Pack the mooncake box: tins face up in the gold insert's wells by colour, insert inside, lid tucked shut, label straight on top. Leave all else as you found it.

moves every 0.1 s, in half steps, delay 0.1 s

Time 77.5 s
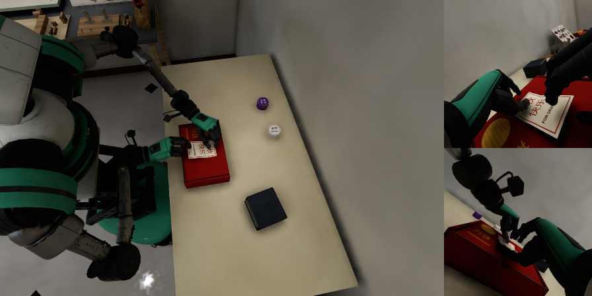C565 R469689337572567516565426518026t515526624i524567626m507567625r490540566l479539559e428681240 L496692343531580449425554538007t525470624i515439625m506457574r490460566l479461559e408649438

R514504503 Lt470520499
Lt469519498
Lt470519498
Lt472520498
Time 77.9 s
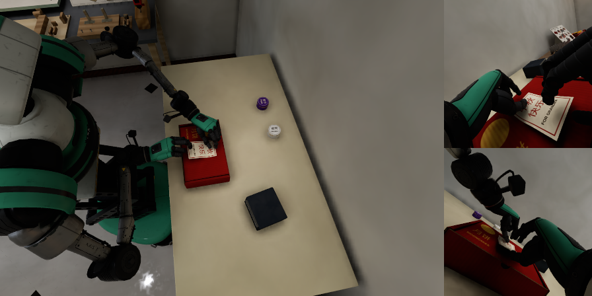C565 R470689337572567516565426518025t515526624i524567626m507567625r490540566l479539559e428681240 L496693343532580449425554538004t519467624i515439625m506457574r490460566l479461559e408649437

Lt474522498
Lt477524499
Lt478525499
R504502501 L508526512t481527500
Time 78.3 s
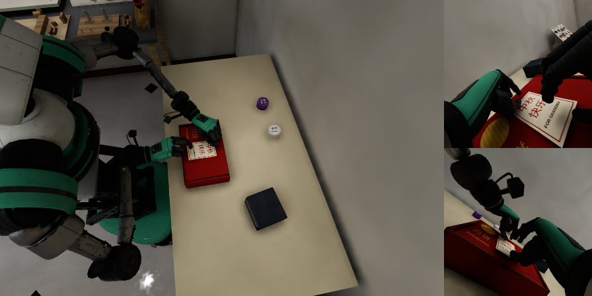C565 R470689338572567516565426518025t515526624i524567626m507567625r490540566l479539559e428681240 L497693343532580450425554538000t507461621i515439625m506457574r490460566l479461559e408650437

R492496488 L495518503t483529501
R477488469 L481508494504500503500t485530501e495496505
R484478446 L463506489502502502500t488531502e486498508
R502472427t500498500i500502500m500503500 L451508488t494532503
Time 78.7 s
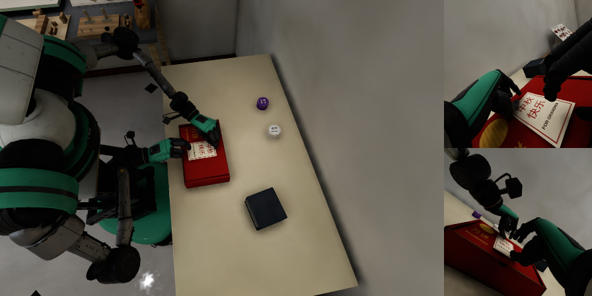C565 R468688335572567516565426518025t515526624i524567626m507567625r490540566l479539559e427680237 L496693342533580450425554539000t500461620i515439625m506457574r490460566l479461559e407650438

R527478416505494495500t500492500i500508500m500508500e495420399 L441512489t500530504
R548490410510486490500t500488500i500512500m500512500e492392384 L437516490t503528504
R565498409513480488500 L441518490t506526504
R571498408514478492500 L447520492t509525504
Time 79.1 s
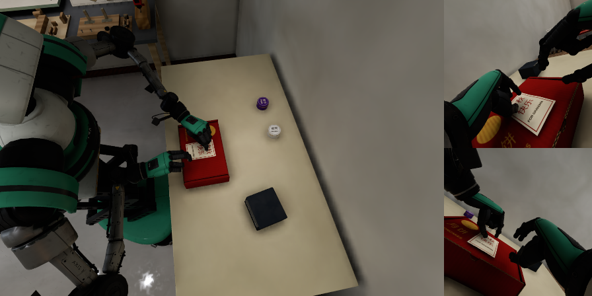C565 R472684319574564522561423519039t515520624i524574626m507574625r490540566l479539559e426665218 L486692340533580451426555539005t496468622i515439625m506457574r490460566l479461559e402651440

R571490410512476500500 L451518490t513526504
R571484416508474510500 L455516491t515526504
R566480431504476519500 L466496495t515526504
R555478446501480529500 L478470506t516528504i499497500
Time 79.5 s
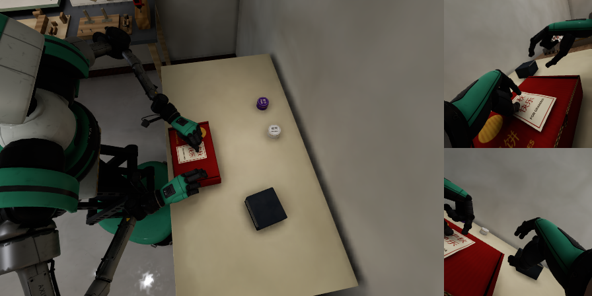C565 R486682302569561539557421523050t515514624i524579626m507579625r490540566l479539559e419639202 L477692338533581451426555540004t503467623i515439625m506457574r490460566l479461559e396653441

R539476457500482533500 L492456539499492504500t515530501i499492500
R526476462497484534500 L502456576499482504500t510521498i500487500
R504478460495486536500 L502462602501476504500t499499498i500484500
R486480458495488534500 L497466609502474502500t494488499
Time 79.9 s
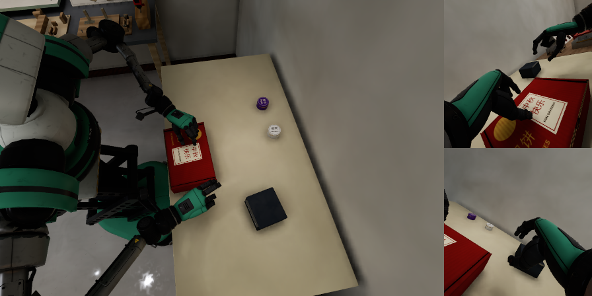C565 R494678293549574547569435531050t515514624i524579626m507579625r490540566l479539559e412624198 L475685346534581452423553535040t522499626i515432625m506457574r490460566l479461559e390646445

R481486470497492524500 L495474611504474503500t494486500
L495482611504474503500
L493486611504476503500
L487484609502478500500
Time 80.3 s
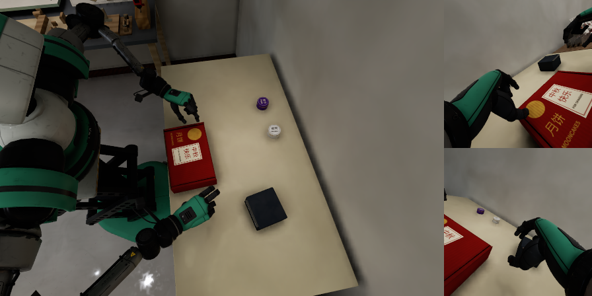C565 R491675287533582547577448537050t515514624i524579626m507579625r490540566l479539559e406614197 L474680368540583461417551521034t516487625i515421625m506457574r490460566l479461559e375633450

R500500500 L480482604500480498500
L478478593499482496500
L482486562498488498500
L493494527
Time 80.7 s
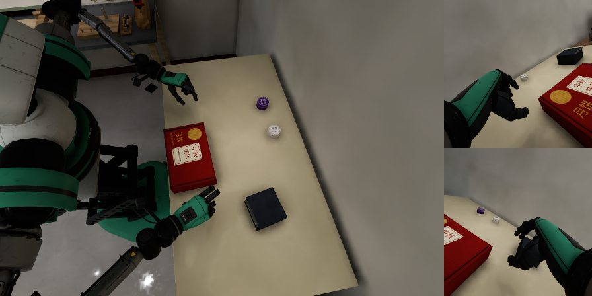C565 R491675287533582547577448537050t515514624i524579626m507579625r490540566l479539559e406614197 L471676390546582467415552509033t516486625i515420625m506457574r490460566l479461559e361618450

hold
hold
hold
hold
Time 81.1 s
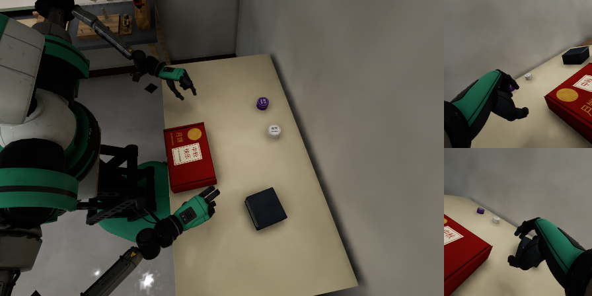C565 R491675287533582547577448537050t515514624i524579626m507579625r490540566l479539559e406614197 L470675393547582468415552507033t516486625i515420625m506457574r490460566l479461559e359616449

hold
R496500499
R494498499
R494498499
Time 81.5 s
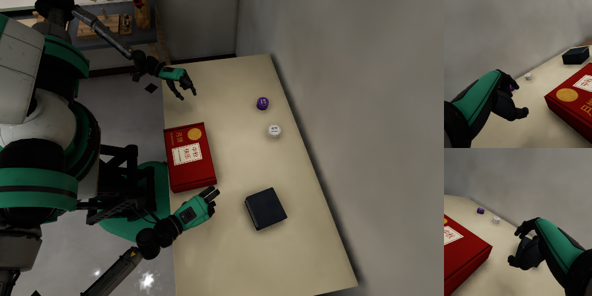C565 R491675287533582547577448537050t515514624i524579626m507579625r490540566l479539559e406614197 L470675393547582468415552507033t516486625i515420625m506457574r490460566l479461559e359616449

hold
hold
hold
L503516464498506500500t499497499i500505500
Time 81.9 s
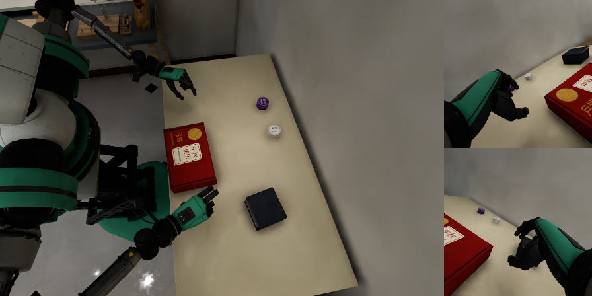C565 R490675287533582547577448537050t515514624i524579626m507579625r490540566l479539559e406614197 L470675393547582468415552507033t516486625i515420625m506457574r490460566l479461559e359616449

L506530428496512499500t499491499i500510500
L507540403496518499500t500489500i500512500
L505538401496518499500t500489500i500512500
L501534400496520499500t500490500i500506500
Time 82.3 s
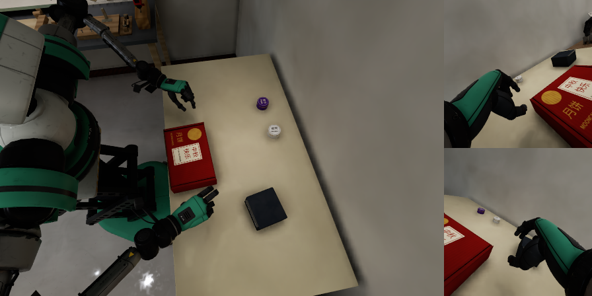C565 R490675287533582547577448537050t515514624i524579626m507579625r490540566l479539559e406614197 L471681379545581462416553514018t515477624i515431626m506457574r490460566l479461559e366624450

L495526399496522499500t500497500i500506500e560558493
L485518399498522498500t500497500
L477512398501520496500t500500499i500503499
L467512398500518498500t500493498i501507498m500500499r500500499l500500499
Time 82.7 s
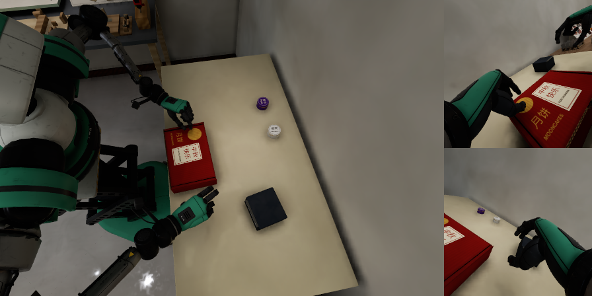C565 R490675287533582547577448537050t515514624i524579626m507579625r490540566l479539559e406614197 L469686358539580455419554525009t515471624i515438626m506457574r490460566l479461559e378636450

L462510401502516500500t500499500i500501500m500499500r500500501l500499500
L461508409504514501500t500496499i500504499m500500499r500500499
L465508420504510501500t501493499i501508498m500500497r500500497l500499498e547538477
L480522447502506500500t500501501i500498501m500500501r500499500l500501500e535534478
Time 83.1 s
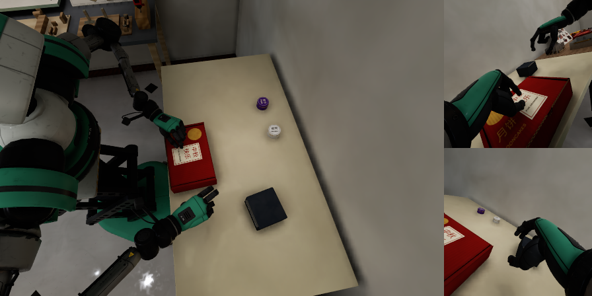C565 R490675287533582547577448537050t515514624i524579626m507579625r490540566l479539559e406614197 L462688338535581452423553534003t515467623i516442624m506456573r490460566l479460559e388646446

L493532472t500501500i500499500m500500501r500500501e518530483
L499534494t499504501i499493501m500500502l500500501e502522490
L500524502l500500501e494510497
L499514504i499497501
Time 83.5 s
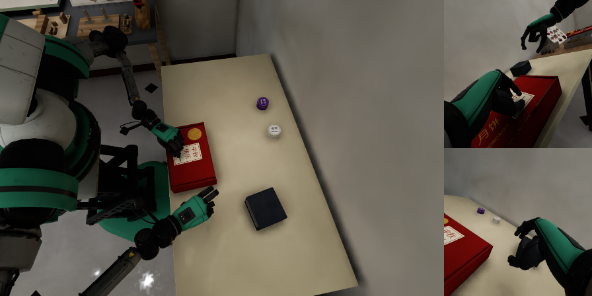C565 R490675287533582547577448537050t515514624i524579626m507579625r490540566l479539559e406614197 L460694333534581452423553536002t516465623i516441625m506456574r490460566l478461559e392652442

L502508502t499504502
L510492500t498507502l501500500
L520478500t498508503
L528484501t497508502
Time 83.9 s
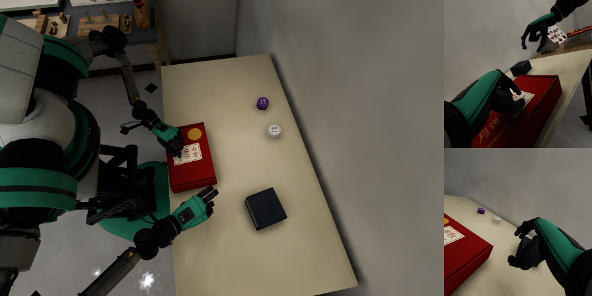C565 R490675287533582547577448537050t515514624i524579626m507579625r490540566l479539559e406614197 L461693333534581452423553536004t516466624i515439625m506456574r490460566l479461560e392652442

R500498500 L529496506t499502500
L519514508t500498499
L509520508
L501518506t500499500
